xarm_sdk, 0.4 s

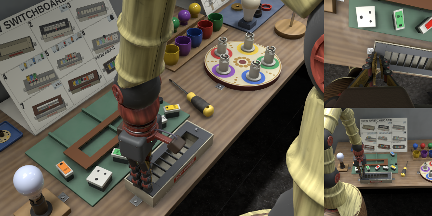R 412 -87 839, 0 -1 -100, 29 -96 1, 7. Camera 27 243 1533, 51 -52 -68, -72 -69 -1
arm.set_servo_cartesian([411.7, -86.8, 838.7, 179.5, 0.0, 17.1])
arm.set_gripper_position(45)

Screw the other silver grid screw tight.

arm.set_servo_cartesian([412.8, -81.3, 839.3, 179.9, 0.0, -33.0])
arm.set_gripper_position(3)
